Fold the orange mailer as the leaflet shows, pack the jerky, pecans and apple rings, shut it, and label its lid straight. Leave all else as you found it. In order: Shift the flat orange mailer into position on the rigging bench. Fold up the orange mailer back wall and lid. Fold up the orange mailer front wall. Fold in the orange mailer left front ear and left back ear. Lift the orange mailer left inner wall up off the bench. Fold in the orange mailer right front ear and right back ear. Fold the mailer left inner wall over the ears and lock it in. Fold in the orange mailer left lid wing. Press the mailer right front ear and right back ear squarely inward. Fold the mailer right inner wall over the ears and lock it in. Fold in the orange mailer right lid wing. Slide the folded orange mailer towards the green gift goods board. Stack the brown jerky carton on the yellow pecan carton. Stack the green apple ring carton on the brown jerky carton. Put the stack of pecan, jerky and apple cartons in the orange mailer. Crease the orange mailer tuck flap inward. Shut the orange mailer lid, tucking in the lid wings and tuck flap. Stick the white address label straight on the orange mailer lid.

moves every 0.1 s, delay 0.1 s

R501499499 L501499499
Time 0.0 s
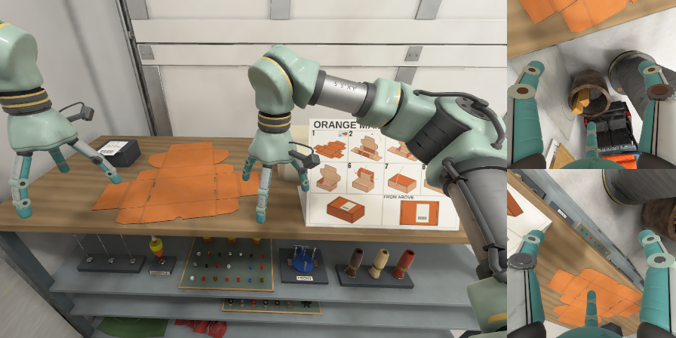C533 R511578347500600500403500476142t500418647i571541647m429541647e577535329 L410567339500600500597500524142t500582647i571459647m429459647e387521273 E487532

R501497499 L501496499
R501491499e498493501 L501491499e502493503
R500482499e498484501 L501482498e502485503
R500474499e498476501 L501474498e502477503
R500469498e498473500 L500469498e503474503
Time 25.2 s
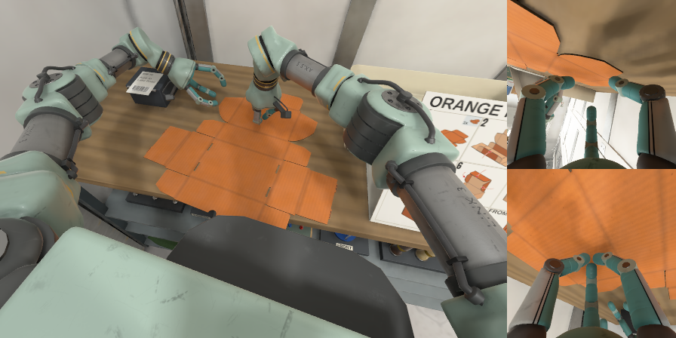C556 R508621380496597524401500486006t500489647i510506647m490506647e551560308 L471616402579562501454558567059t500538647i532482646m468481646e415569332 E519555

R502512495500501500500 L503504496
R502514495 L503507496
R502511497 L503507496500501500500
R501509497 L503507496
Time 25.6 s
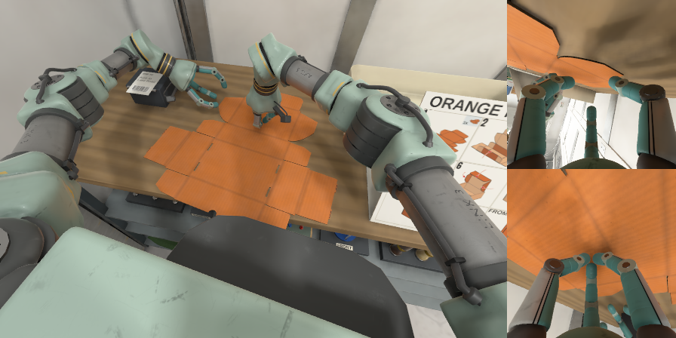C556 R508624380497597524401500486006t500489647i510506647m490506647e552563308 L472618402579562500454558567059t500538647i532482646m468481646e415570332 E519555

R501508497 L503506496
R501507498 L502503496
R502509499
R501510498
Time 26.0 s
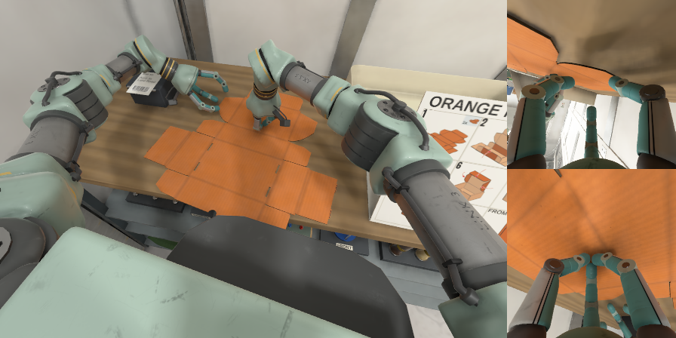C556 R508627380497597524401500486004t500489646i508505645m490506647e551564308 L473620401579562500454559567059t500538647i532482646m468481646e416572332 E519555

Ri504501502
L501500500
Ri505501503
Rt500498502
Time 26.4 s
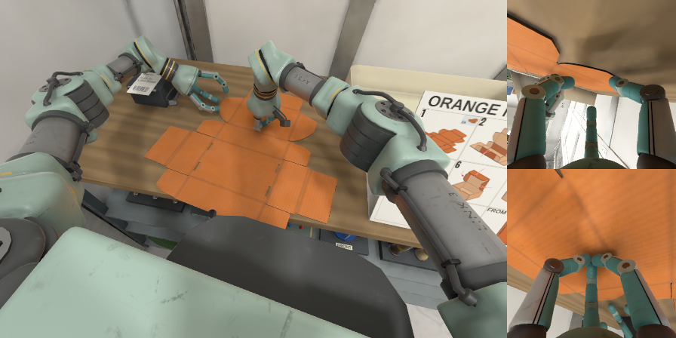C556 R508627380497597525401500486003t500490646i507505645m490506647e551565308 L473621402579562500454558567059t500538647i532482646m468481646e416572333 E519555

Ri506501504
Rt500497502i507501504
L500499500
Rt500497502i508502504
Rt500497502i509502504
hold
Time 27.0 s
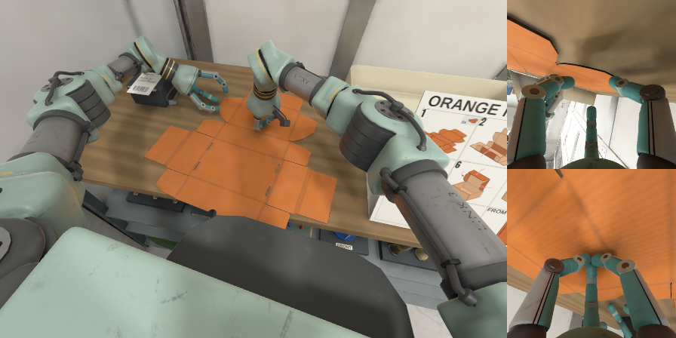C556 R508627380497597525401501486003t500490646i507505645m490506647e550565308 L473621402579562500454558567059t500538647i532482646m468481646e417572333 E519555

Ri510503505 L501499499
Rt500496503
Ri511503505
L501501499
Ri512503505 L502505499
Rt500495502i513503505 L504507498
L506504497
Rt500494503i514504506 L507501497
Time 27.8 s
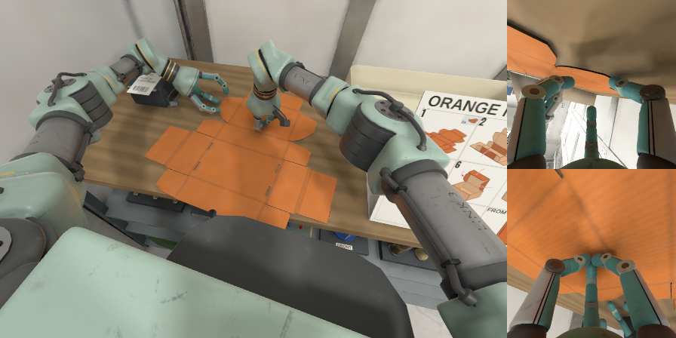C556 R508627380497597525401501487003t500490646i507505646m490506647e550564308 L473622402579562500454558567059t500538647i532482646m468481646e418573333 E519555

L507500496
Ri515504506 L507500496t500501500
L507500496
Ri516505506 L508499496
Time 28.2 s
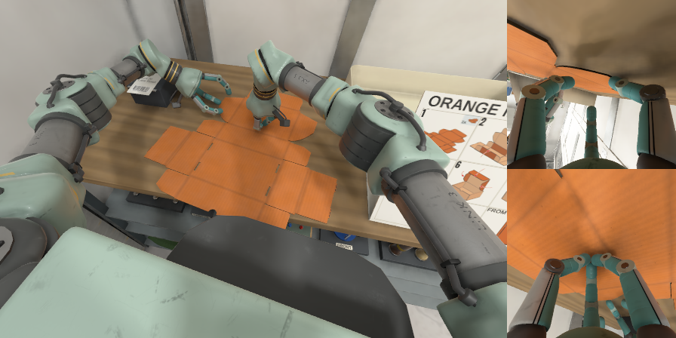C556 R508627380497597525401501486003t500490646i507504646m490506647e550565308 L475622401579562500454558567059t500538646i532482646m468481646e417573333 E519555

Ri516505506 L508496496
Ri517506506 L507493497
Rt500494502 L507490497
Ri517507506 L508487497t500495500
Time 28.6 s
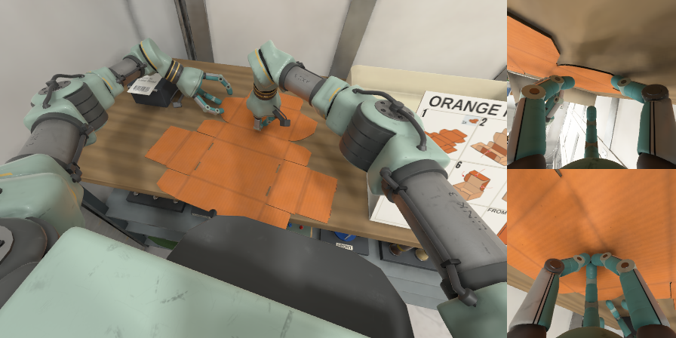C556 R509627380497597525401501487004t500489647i508504646m490506647e551564308 L476621401578563501453558567061t500542647i532482646m468481646e416572332 E519555

R501510498i518507506 L508486497t500494500
L510485496t500493500
Rt500495503i518508507 L512483495t500491499
L515482494t500490499
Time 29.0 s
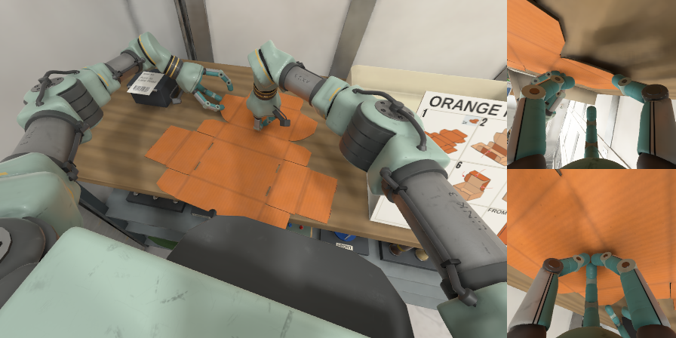C556 R509627380497597525401501486005t500489646i508504645m490506647e551564308 L477617400578563501453558567062t500543647i532482646m468481646e414570332 E519555

Ri519509507 L517483493t500489499
L516488493t500489498
Ri519510508 L512494494t500489498
hold
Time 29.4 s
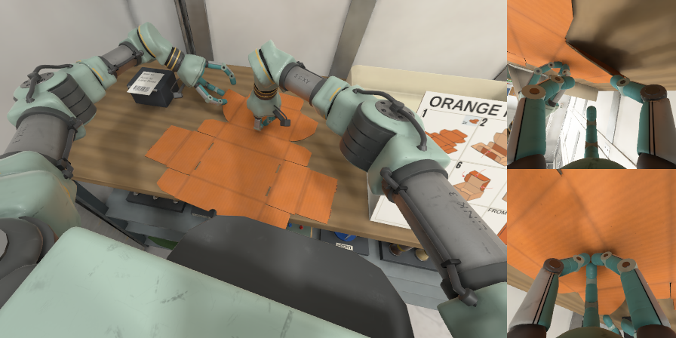C556 R509627381497597525401501486005t500489646i509504645m490506647e551564308 L480611400578563502452557567060t500540647i532482646m468481646e413568332 E519555

Lt500492499
Ri519511508
Lt500496500
Ri520512508 Lt500501500
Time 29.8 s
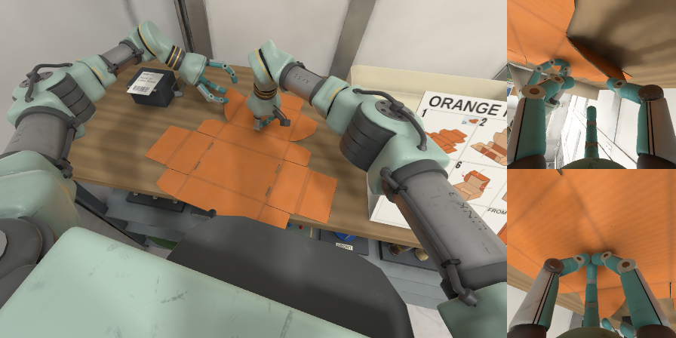C556 R508627380497597525401501486005t500489647i509504646m490506647e551564308 L481611399578562501453557568055t500533646i532482646m468481646e413568332 E519555

Lt500506501
R502508497t500488503i526515507m495503500 Lt500506501
R502503497t500483502i530518506m492504500 L496500500t500504501
R502497497t500482502i532519506m493504500 L493502501t500502500
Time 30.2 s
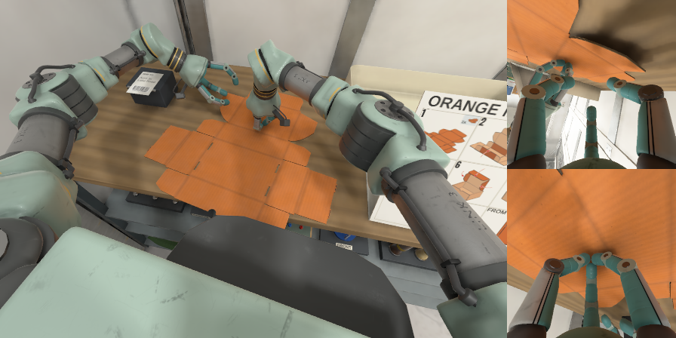C556 R508627381497597525401500486006t500489647i509504645m490506647e550564308 L482611398579562500454558567057t500536646i532482646m468481646e413569332 E519555

R501491497t500487501i531518505 L491502501
R499484494500500501500t500501499i527515504 L490502500
R496476487501499503500t500507498 L490501499
R492472478503497505500t500508498i500499500 L491502499
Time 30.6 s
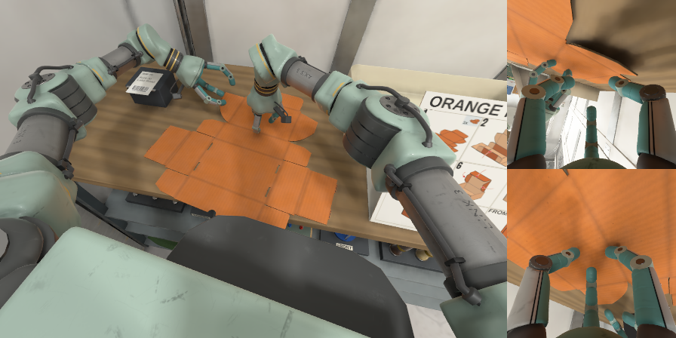C556 R508624380497597524401500486041t500472648i533519650m483510647e552562307 L478613399579562500454559567058t500538646i532482646m468481646e412569331 E519555

R487479468505493508500t500505499i482490497 L493502498
R482491458506491510500i479488497 L493503498499500499500
R478498451507489512500i484491497 L493504498498501499500
R475498447507488514500 L493505497497502498500
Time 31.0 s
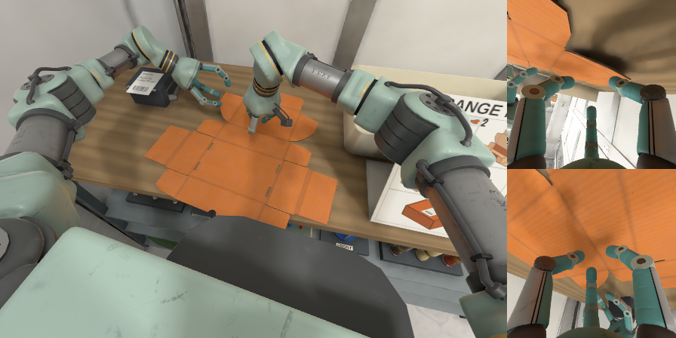C556 R504617370486595529402492479030t500480646i526515649m483510647e566562307 L475614399579561500455559567059t500538646i532482646m468481646e412569330 E519555

R474498444507488515500 L494506496497502498500
R474499444507488515500 L493506495496502498500
R473499444508488514500 L494507494496502498500
R473499444508487514500 L495506494496503497500
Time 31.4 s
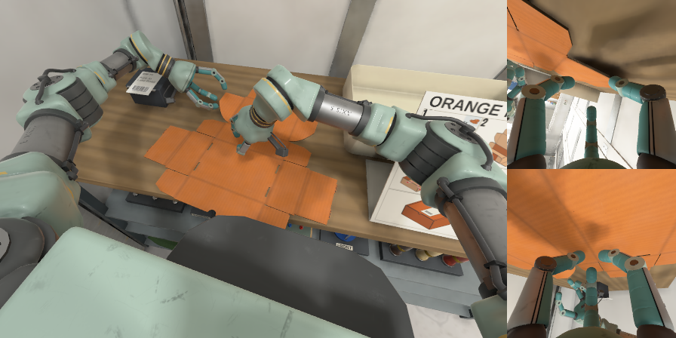C556 R493616350465587534409478464024t500480647i518510647m483510647e578573303 L472617398581559495458563565059t500538646i532482646m468481646e415570332 E519555

R473499445508487514500 L496506494496502498500
R475500447508488514500 L498504495497502498500
R479507456506490512500 L499503495
R485515467504493508500 L501502494
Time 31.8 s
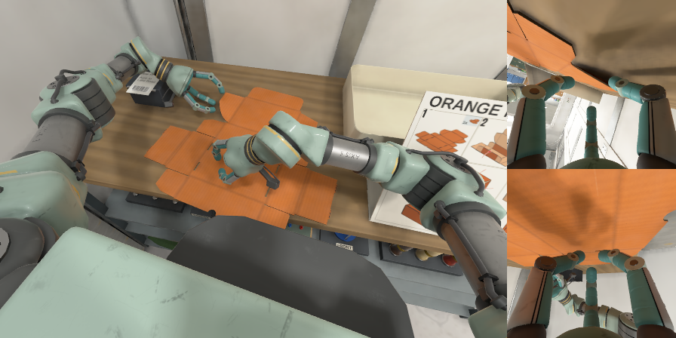C556 R482616328443574536423467446024t500480647i518510647m483510647e583590295 L470620397582556489462568563059t500538646i532482646m468481646e421572334 E519555

R492521481502496504500 L502502494
R497522492501498502500 L502501494
R500519498 L503501495
R501515499 L503501495
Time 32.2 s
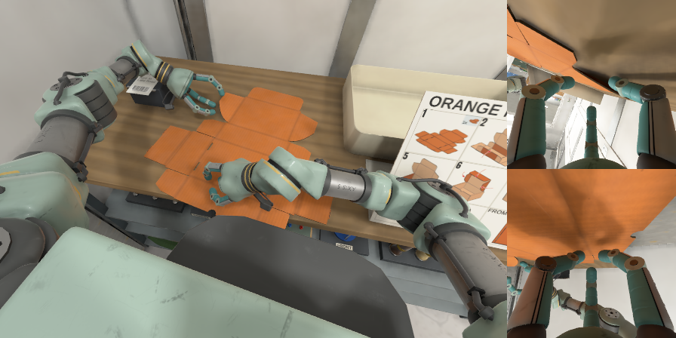C556 R478623322437570535428464441024t500480647i518510647m483510647e583597291 L470621396582556489463568563059t500538646i532482646m468481646e420573333 E519555

R501511499 L502500495
R501512498 L501499496
R500512497
Rt500496502i502498500
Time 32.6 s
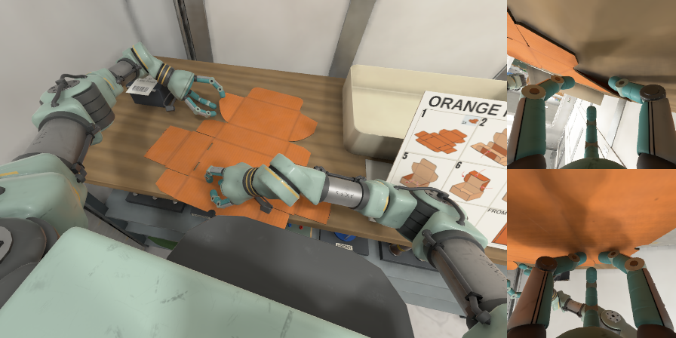C556 R478626322436568536428464440021t500483645i515512647m483510647e583600289 L470622396582556489462568563059t500538646i532482646m468481646e418573333 E519555

Rt500494503i503497500
Rt500493504
Rt500492504i504496501
Rt500491505i505495501
Rt500490505i506495501
Rt500489505i506495501
Rt500488505i507495501 L500498497
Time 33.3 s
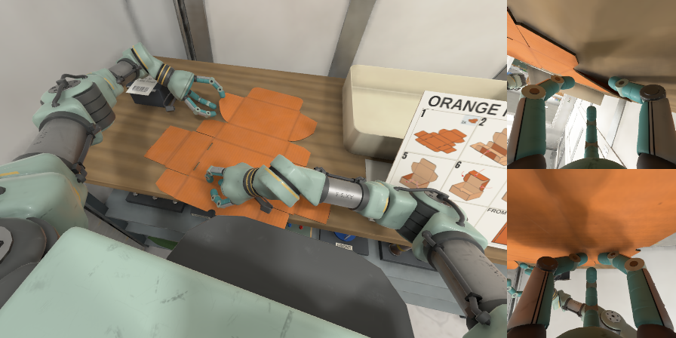C556 R478626323436568536428465440020t500484645i515511646m483510647e583600289 L470622396582556489462568563058t500538646i532482646m468481646e418573333 E519555

R499511496t500487505
Rt500487505i508495501
Rt500486506i508496502
hold
Rt500485505i509496502
Ri509497502 L503499497499500500500
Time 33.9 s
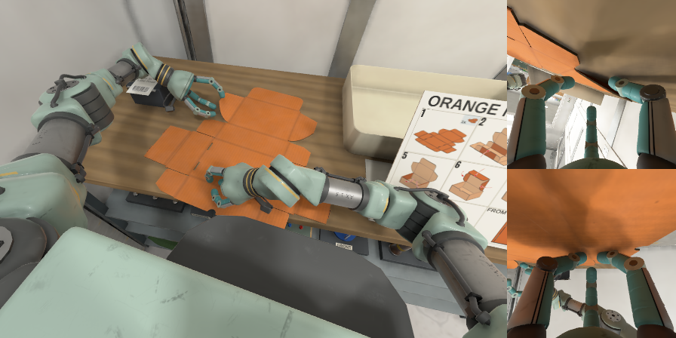C556 R478626323436568536428465440020t500483646i515509646m483510647e583600289 L470622396582556489462568563058t500538646i532482646m468481646e418573333 E519555

Rt500484505 L508499492498501501500
Rt500484505i510498502 L514498488496502501500
L516498486495502501500
Rt500483506i511498503 L517498486495503501500
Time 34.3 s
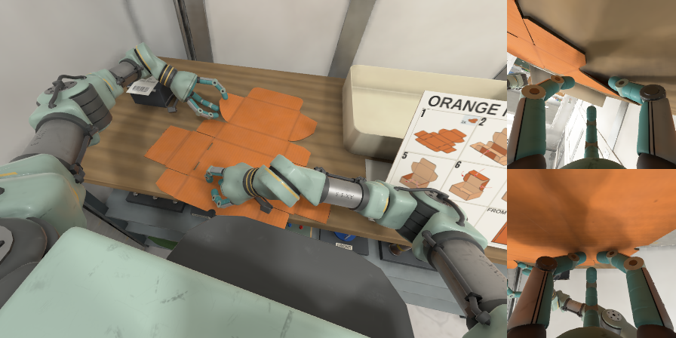C556 R478626323436568536428465440021t500482645i515509646m483510647e583600289 L474621393582556486463570561058t500538646i532482646m468481646e417574333 E519555

Ri511499503 L517498486495503501500
Rt500482506 L517497487495503501500
Ri512500503 L517498487496502500500
L516498487497502499500
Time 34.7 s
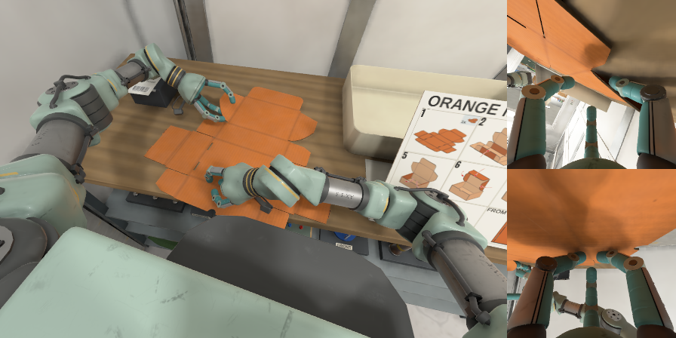C556 R478626323436568536428465440021t500482646i516508646m483510647e583600289 L480621388580556479464573558059t500539646i532482646m468481646e417574333 E519555

L516498488497501498500
L516498488497501497500
Ri513501504 L516498488497501497500
L514499489497502498500
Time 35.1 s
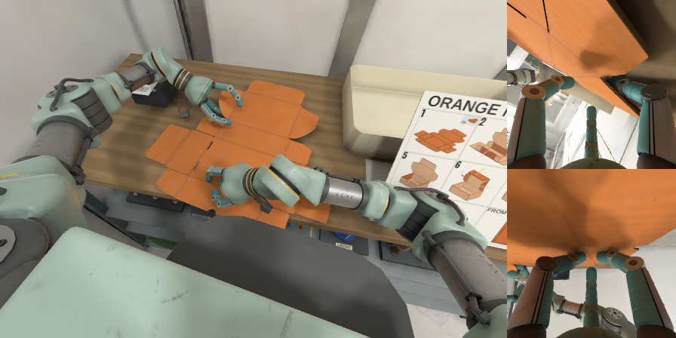C556 R478626323436568536428465440021t500482646i516508646m483510647e583600289 L485621384581553476466576556059t500539646i532482646m468481646e417575332 E519555

Rt500481506i513502504 L509499493498501499500
Ri514502504 Lt500498500
Rt500481505 Lt500498501
Ri514503504
hold
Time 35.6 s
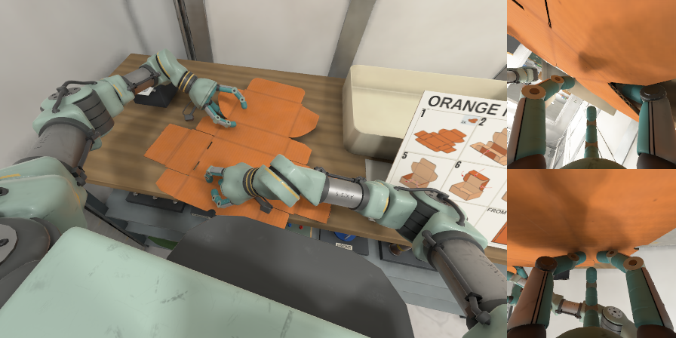C556 R478626323436568536429465440021t500482646i516508646m483510647e583600289 L488621382582552474468578554059t500538647i532482646m468481646e417576332 E519555

Ri515504504 L500497498501501499500t500506500i507496500m494496500
L499494495503503497500t500517500i514492501m486492500
L498492492505505495500t500528499i520488501m480489500
Ri516505504 L497492491506505494500t500536497i523487500m477487500
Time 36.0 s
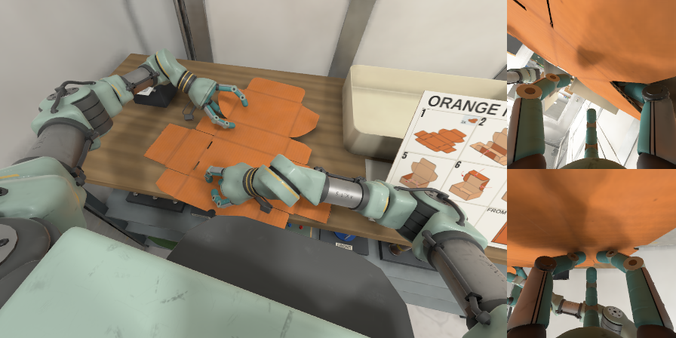C556 R478626323436568536429464440021t500482645i516508646m483510647e583600290 L488619381582550474471577557077t500546647i541476647m459476647e416576332 E519555

L497493492506506494500t500546493i523486500m477486500
Ri516505504 L496494492505506494500t500541492i519489499m481489500
Ri516505505 L496497493505506494500t500533491m488493499
Ri516506504 L495501493505506495500t500522491
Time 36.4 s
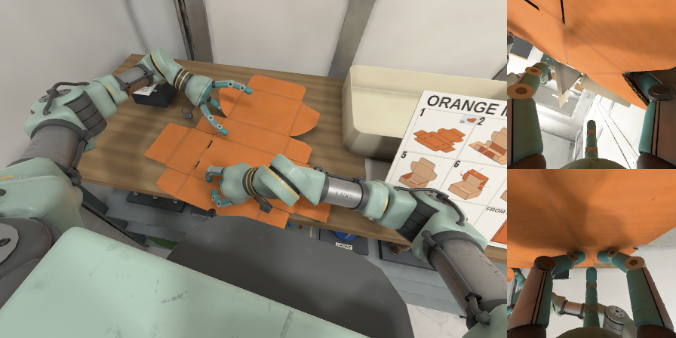C556 R478626323436568536429465439023t500481646i517509646m483510647e583600290 L487614379585544471483575565138t500574648i568460647m431460647e414576331 E519555

L494501494505507494500t500521491
Rt500483506 L492499494504508494500t500517493
L492498494504508494500t500513495
L493497494504508494500t500507497
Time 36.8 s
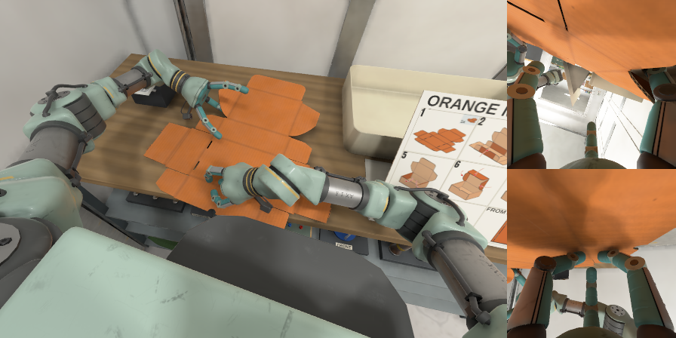C556 R478626323436568536429464440022t500482646i517510646m483510647e583600290 L485613375585539465498570571142t500588643i571459646m429459647e413577330 E519555

L493496493504508494500t500502499
L493494493504508494500t500498501
Ri516505505 L494493492505508493500t500495503
L494494492506509493500t500494504
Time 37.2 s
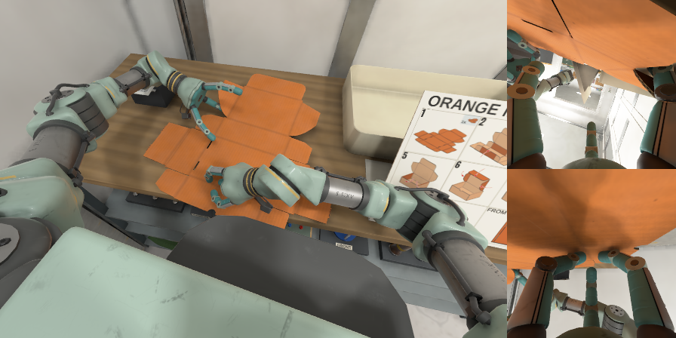C556 R478626323436568536429464440022t500482646i517510646m483510647e583600289 L482612373584534458511566574142t500589642i571459646m429459647e415577331 E519555

L494495492507509494500t500493504
L493495493508510495500t500492504
L494495492508510495500t500492504
L494494492508510494500
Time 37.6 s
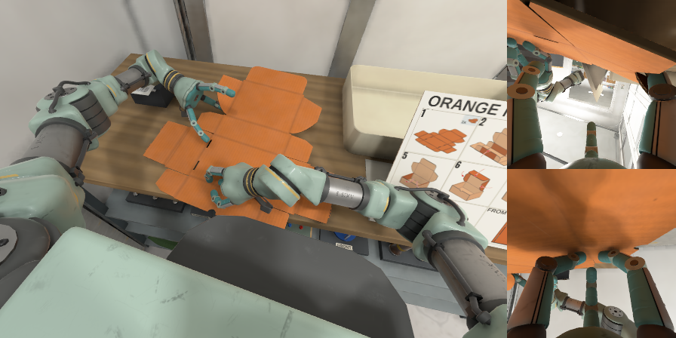C556 R478626322436568536429464440022t500482646i517510647m483510647e583600289 L479610371582532452523558578142t500585645i571459646m429459647e416576331 E519555

Ri516504505 L494495491508511494500t500494503
Rt500481506 L494495492509511495500
Rt500480505i516504504 L494495491509511495500t500495502
L493495491509511496500
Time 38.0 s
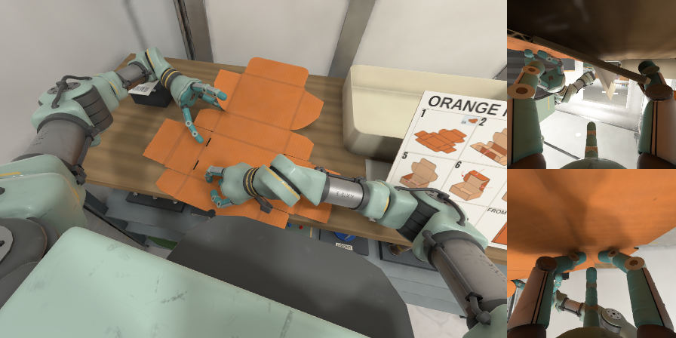C556 R478626322436568536429464440022t500482646i517510647m483510647e583600289 L476609368577532446536548580142t500582647i571459646m429459647e417574333 E519555

L492495490510512496500
L491495490511513497500
L490496490511514498500
Rt500480506 L490495490511514498500t500497501
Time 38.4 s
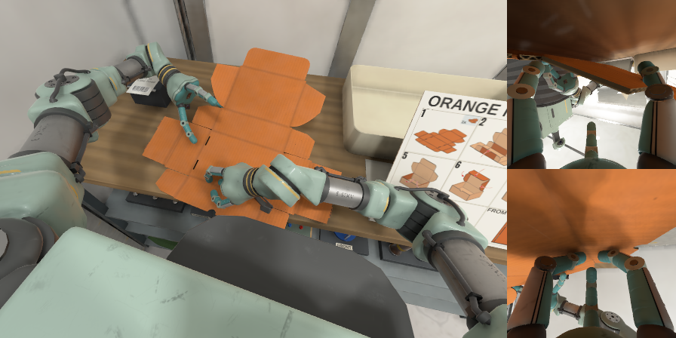C556 R478625322436568536429464439022t500482645i517510647m483510647e583600289 L473608366570536439550535579142t500581647i571459646m429459647e418571334 E519555

L490495490511513498500
L489496489512514498500
L489498489513515498500
L488498489513516498500
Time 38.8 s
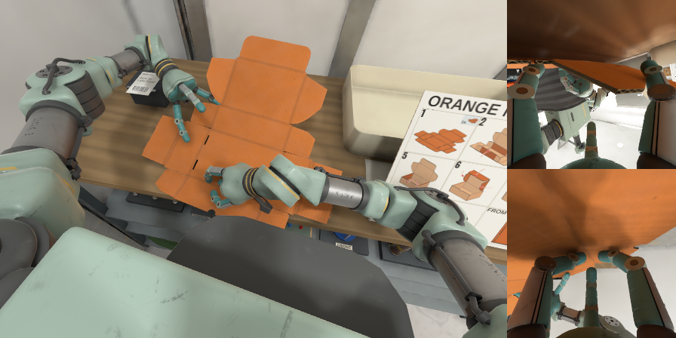C556 R478625322436568536429465440022t500482645i518510647m483510647e583600289 L468607363560545434566520573142t500585645i569459647m429459647e416566334 E519555

Rt500479507 L488499488513516499500i502500500
L488500488514516499500t500492503
L489501487515515499500t500491503
L489503487515514498500
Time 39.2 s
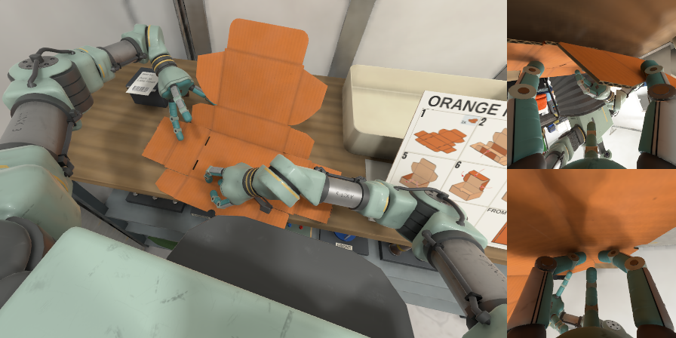C556 R478625322436568536429464440022t500482645i517510647m483510647e583600289 L463607359548556433579506562142t500583646i571459647m429459647e412561333 E519555

L490504487515513498500t500493503
L490505488515512498500t500493503
Rt500479506 L491506489516512499500
L493509492516513499500t500491503
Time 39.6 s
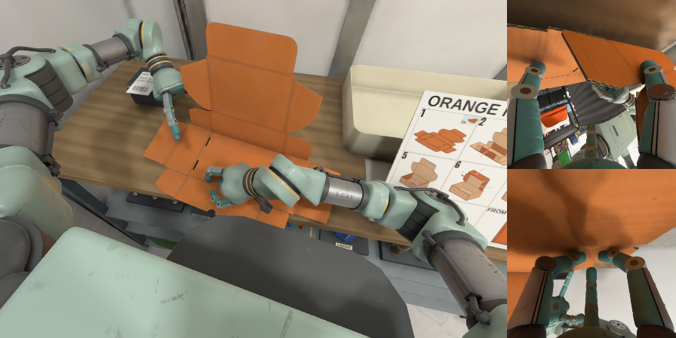C556 R478625322436568536429464440023t500482645i517510647m483510647e583600289 L460608356541566437586495551142t500584646i569459648m429459647e407560330 E519555

Rt500478506 L494512495516515499500i503499498
L495514497516516499500t500489504i507499497
L497513498516517499500i513498495
L498511500516518500500t500486505i518495494
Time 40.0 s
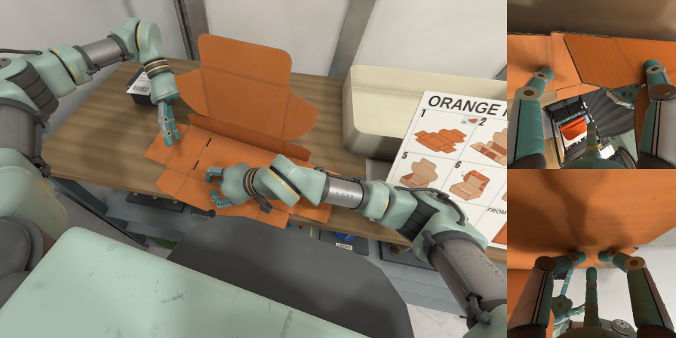C556 R478626322436568536429464440023t500482645i517510647m483510647e583600289 L457612356535576446592484536141t500587645i555461650m429459647e402560327 E519555

Ri516504504 L500510502516519501500i526496492
Rt500479506 L501509503517520502500t500484506i533495490
L501509504517521502500i538493487
L500506505516520502500i520495490
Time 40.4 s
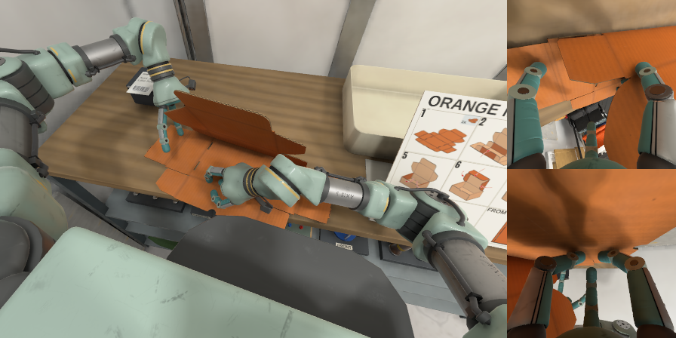C556 R478626322436568536429464440023t500481646i517510646m483510647e583600289 L456616357525586455597479514142t500577649i574459645m429459647e400559327 E519555

L499505506514519501500t500497501i500499500
Rt500480506 L500505506512518501500t500499500i489502506
L501505507511518501500t500500499i487503507
Rt500481506 L503504508510519501500t500501499i491503504
